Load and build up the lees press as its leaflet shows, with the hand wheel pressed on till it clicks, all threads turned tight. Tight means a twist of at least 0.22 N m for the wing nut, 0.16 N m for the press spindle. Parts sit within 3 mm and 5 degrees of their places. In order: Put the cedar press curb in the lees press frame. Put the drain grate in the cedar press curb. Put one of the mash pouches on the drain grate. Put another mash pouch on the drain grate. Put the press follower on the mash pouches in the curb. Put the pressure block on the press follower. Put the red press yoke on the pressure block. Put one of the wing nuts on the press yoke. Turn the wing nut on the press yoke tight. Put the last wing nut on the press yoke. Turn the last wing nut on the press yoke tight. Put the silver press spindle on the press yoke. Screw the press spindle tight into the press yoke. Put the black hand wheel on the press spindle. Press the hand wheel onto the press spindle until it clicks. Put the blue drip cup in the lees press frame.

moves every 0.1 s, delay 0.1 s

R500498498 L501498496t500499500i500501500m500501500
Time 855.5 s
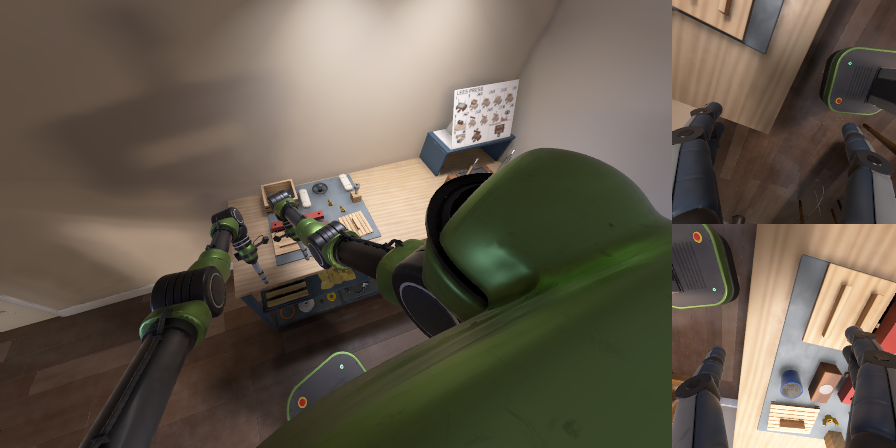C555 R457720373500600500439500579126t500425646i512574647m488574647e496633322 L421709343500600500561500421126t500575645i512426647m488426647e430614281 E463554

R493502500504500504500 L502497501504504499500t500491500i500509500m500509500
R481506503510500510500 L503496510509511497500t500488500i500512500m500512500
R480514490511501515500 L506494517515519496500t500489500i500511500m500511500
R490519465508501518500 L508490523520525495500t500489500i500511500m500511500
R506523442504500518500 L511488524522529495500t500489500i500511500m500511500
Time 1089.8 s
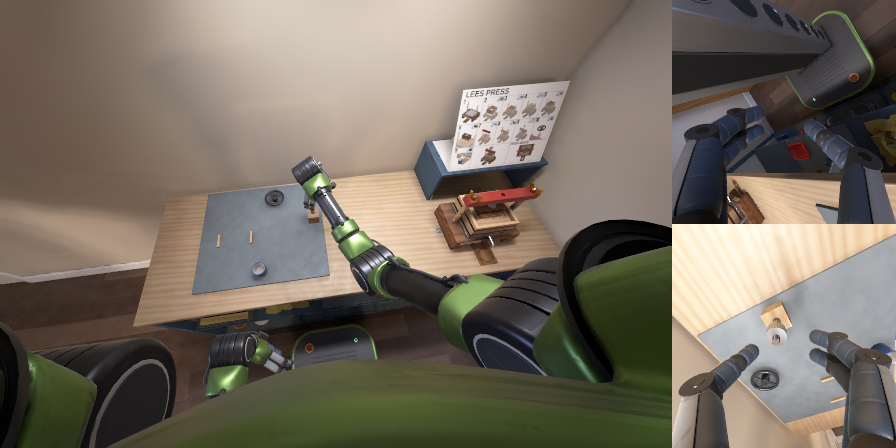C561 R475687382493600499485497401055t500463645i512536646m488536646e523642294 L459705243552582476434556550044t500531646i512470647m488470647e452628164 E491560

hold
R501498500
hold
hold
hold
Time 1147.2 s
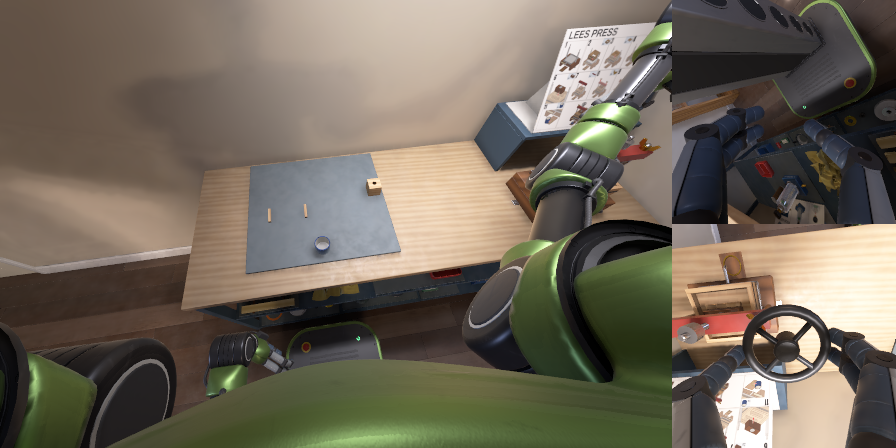C561 R676600381500600500401500484087t500450645i512553647m488553647e607586320 L458705243551582476434556550044t500531646i512470647m488470647e448628163 E491560

B498444499
B499447500
B499451500
R497498499 B499457499
B499465499
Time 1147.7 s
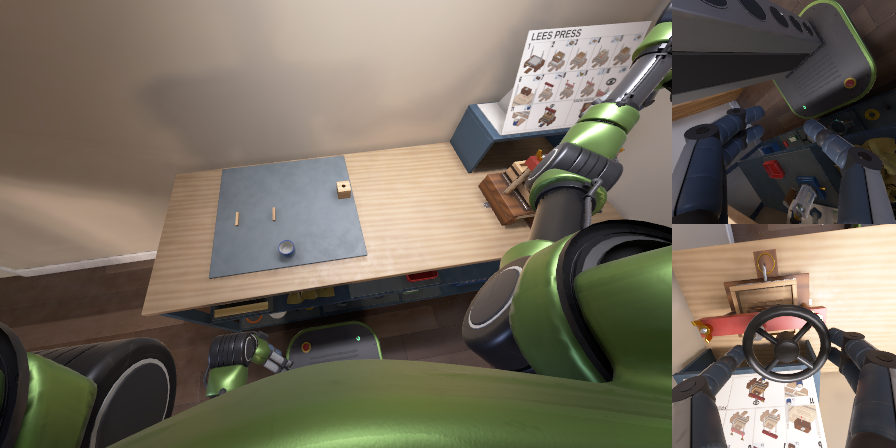C561 R675600381500600500401500484087t500450645i512553647m488553647e607586320 L458705242551582476434556550044t500531646i512470647m488470647e449628163 E491560

B500474500
B500483500
hold
hold
hold
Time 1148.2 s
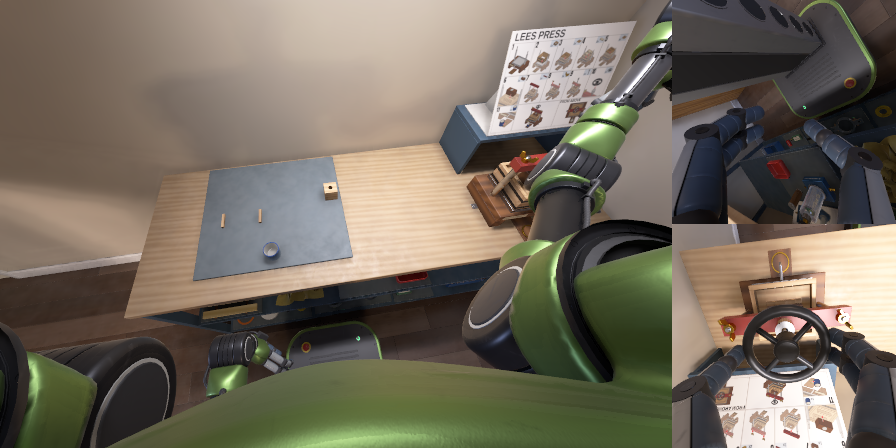C561 R675600381500600500401500484087t500450645i512553647m488553647e609586320 L457705242551582476434556550044t500531646i512470647m488470647e452628164 E491560

hold
hold
hold
hold
hold
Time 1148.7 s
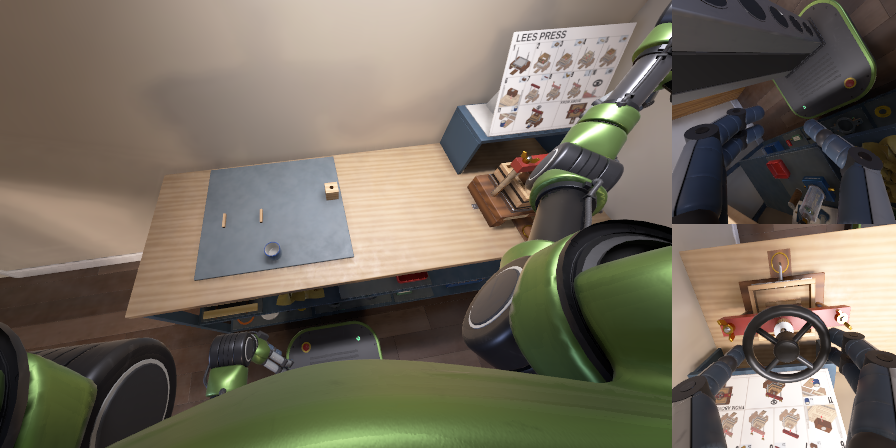C561 R676600381500600500401500484087t500450645i512553647m488553647e610586320 L458705242551582476434556550044t500531646i512470647m488470647e451628164 E491560

hold
hold
hold
hold
R499505501
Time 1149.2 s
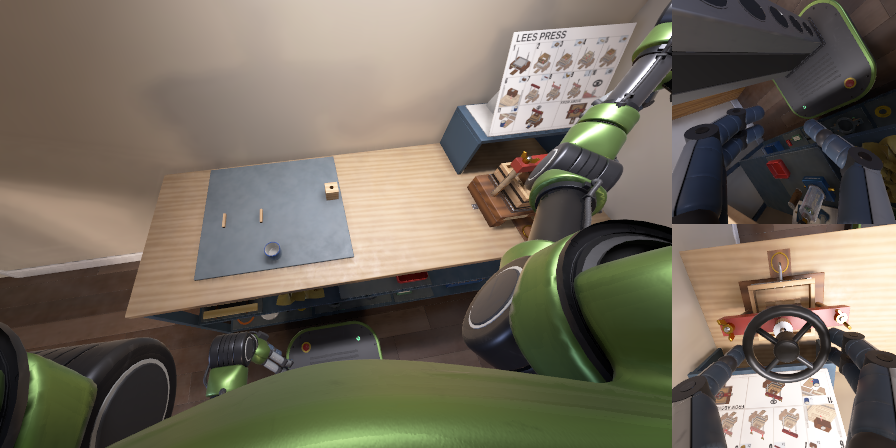C561 R676600381500600500401500484087t500450645i512553647m488553647e610586320 L458705243551582476434556550044t500531646i512470647m488470647e452628164 E491560

R499511504
R499514504501499500500
R499512503
R499508500
hold
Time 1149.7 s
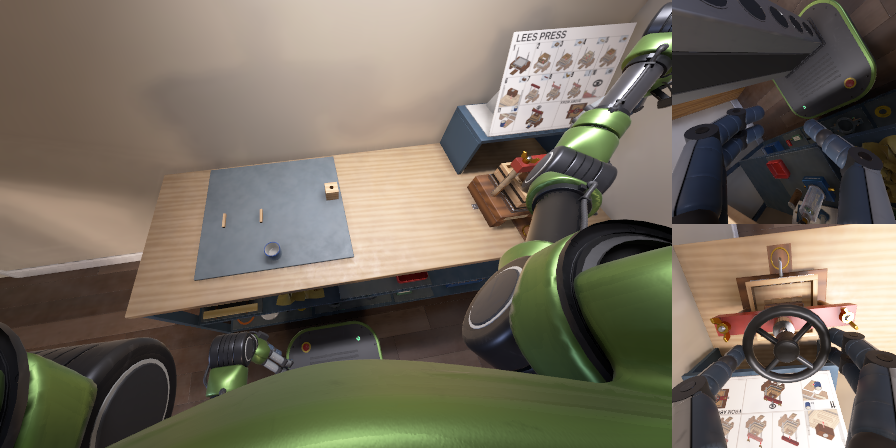C561 R676605383500600500401500483087t500450645i512553647m488553647e609588320 L458705242551582476434556550044t500531646i512470647m488470647e452628164 E491560

hold
hold
R499498499
R501499500500500501500
R503501500499500501500
R502503500
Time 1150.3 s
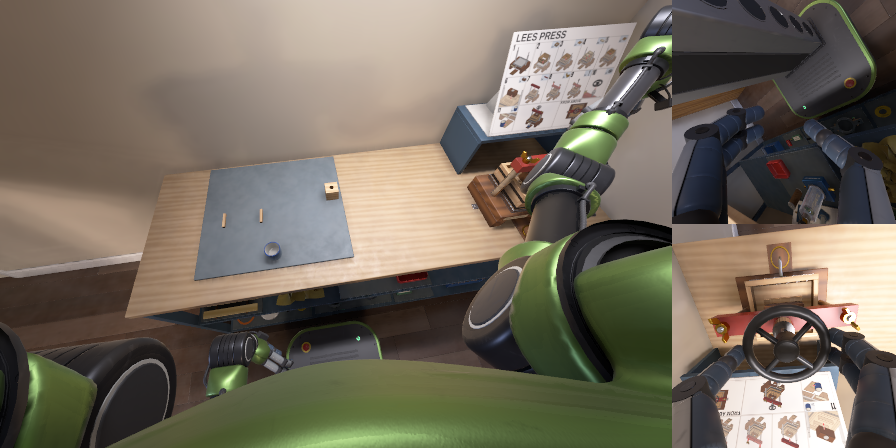C561 R676606383500600501401500483087t500450645i512553647m488553647e609588320 L458705242551582476434556550044t500531646i512470647m488470647e452628164 E491560

R501504499
R499505499
R499505498
R499506498
R499505498
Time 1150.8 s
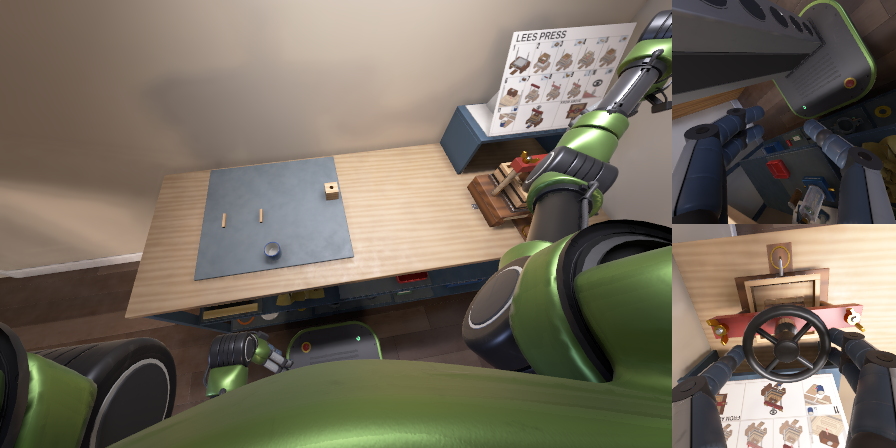C561 R677608384499600500401499483087t500450645i512553647m488553647e610588320 L458705242551582476434556550044t500531646i512470647m488470647e452628164 E491560

R499505499
R499505499
R499505499
R498505499
R499505499
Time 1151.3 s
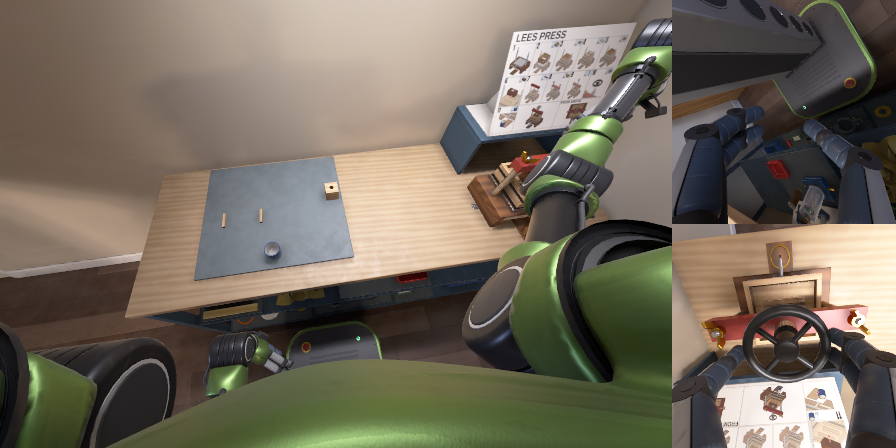C561 R677612384499600500401499483087t500450645i512553647m488553647e609590320 L458705243551582476434556550044t500531646i512470647m488470647e452628164 E491560

R499506498
R499505498
hold
hold
Rt500521499i500481500m500481500
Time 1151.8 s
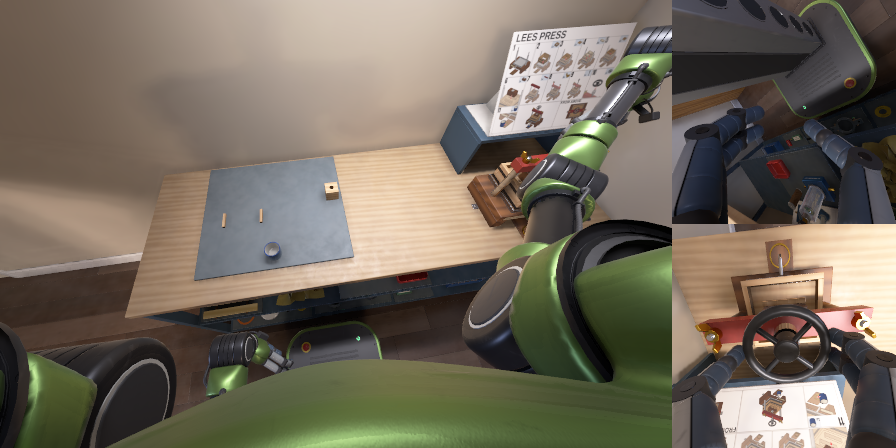C561 R677614383499600500401499483087t500450645i512553647m488553647e609592319 L458705243551582476434556550044t500531646i512470647m488470647e452628164 E491560

Rt500509500i500492500m500491500
Rt500499500i500501500m500501500
Rt500498500i500502500m500502500
Rt500498500i500503500m500503500
Rt500497500i500504500m500503500
Rt500490500i500508500m500507500
Ri500505500m500505500
Rt500494500i500501500
Ri500499500
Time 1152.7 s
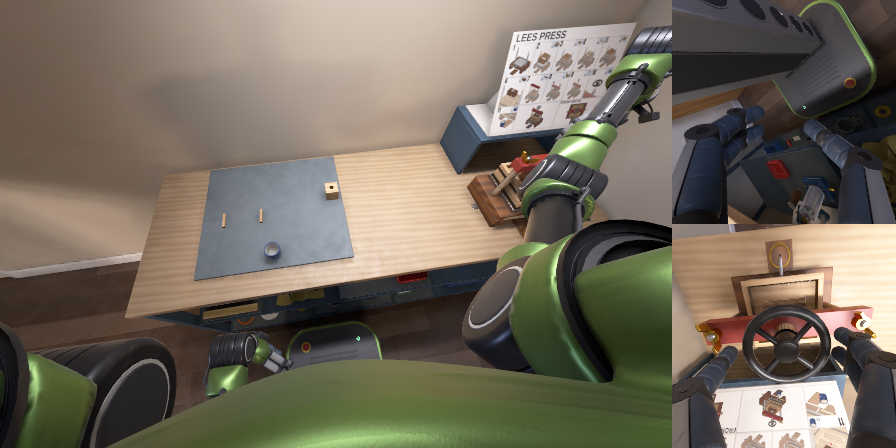C561 R677614383499600500401499483106t500438645i512562647m488561647e609592319 L458705243551582476434556550044t500531646i512470647m488470647e452628164 E491560

hold
R497491498
R494481498
R484480496
R472486494
R463494493
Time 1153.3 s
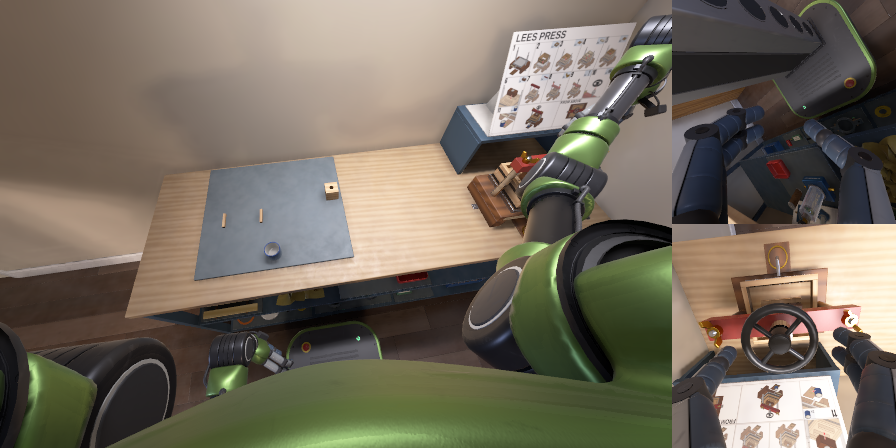C561 R674609383499600500401499483106t500438645i512561647m488561647e608591320 L458705243551582476434556550044t500531646i512470647m488470647e452628164 E491560

R460498493
R467503494500500500500
R479508495
R490511497
R497511498
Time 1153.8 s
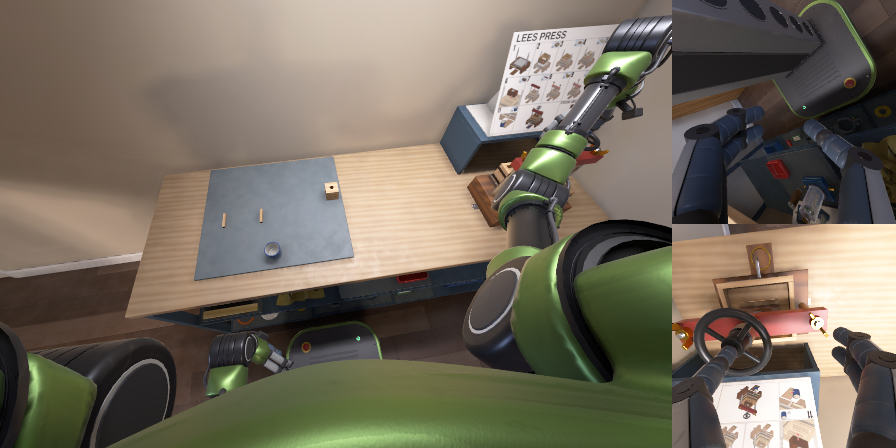C561 R661610381500600500401500483107t500437645i512561647m488561647e602603320 L458705243551582476434556550044t500531646i512470647m488470647e452628164 E491560

R499513499
R499516499t500502501
R500516499t500503501
Rt500505502
Rt500507502
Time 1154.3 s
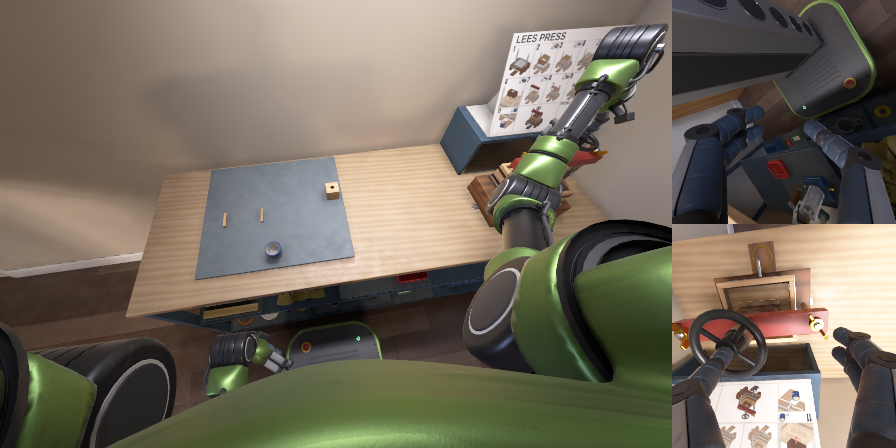C561 R661612381504600501402504483111t500434644i512561647m488561647e601606320 L459705243552582476434556551044t500531646i512470647m488470647e453628165 E491560

hold
Rt500508503
Rt500508503
R502506499t500509503
R502498499
R508493500t500509503
R516491501t500509502
